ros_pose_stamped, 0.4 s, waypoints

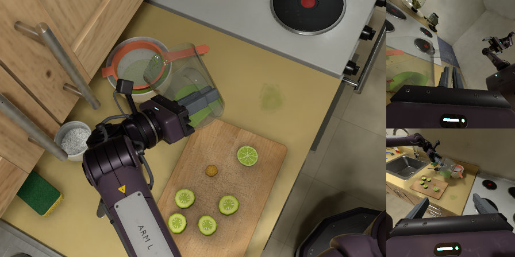R 367 11 366, 31 81 -50, 95 -29 11, 110. L 434 394 245, 29 -93 -21, -71 -36 60, 9. Camera 71 465 1011, 37 -3 -93, -29 -95 -9
right_pose: {position: {x: 0.3668, y: 0.0106, z: 0.3656}, orientation: {x: -0.679, y: -0.538, z: -0.428, w: 0.255}}
right_gripper: {position: 0.1100}
left_pose: {position: {x: 0.4337, y: 0.3936, z: 0.2450}, orientation: {x: 0.743, y: -0.231, z: 0.358, w: 0.516}}
left_gripper: {position: 0.0092}

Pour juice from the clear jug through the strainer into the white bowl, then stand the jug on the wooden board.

right_pose: {position: {x: 0.3669, y: 0.0101, z: 0.3661}, orientation: {x: -0.680, y: -0.538, z: -0.428, w: 0.255}}
left_pose: {position: {x: 0.3791, y: 0.3911, z: 0.2260}, orientation: {x: 0.696, y: -0.366, z: 0.370, w: 0.495}}
left_gripper: {position: 0.0000}
